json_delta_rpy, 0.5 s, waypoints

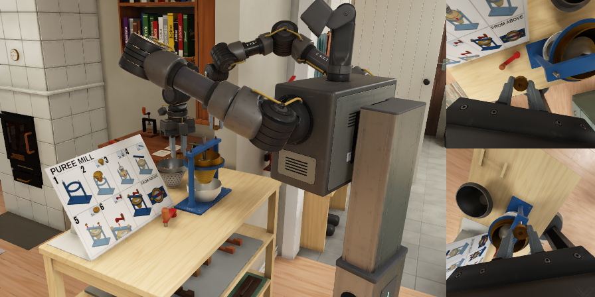R 579 -38 283, 0 0 -100, -55 -84 0, 27. L 506 209 244, 0 0 -100, -23 -97 0, 27. Base. Camera -493 978 680, 68 -67 -32, -70 -72 1

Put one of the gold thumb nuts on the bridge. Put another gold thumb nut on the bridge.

{"right": {"position": {"x": 0.6, "y": 0.6, "z": -2.9}, "rotation": {"roll": 0.2, "pitch": 0.2, "yaw": 0.2}, "grip": 0.00}, "left": {"position": {"x": 17.1, "y": -68.8, "z": 36.6}, "rotation": {"roll": -0.3, "pitch": -0.3, "yaw": 0.0}, "grip": 0.15}}
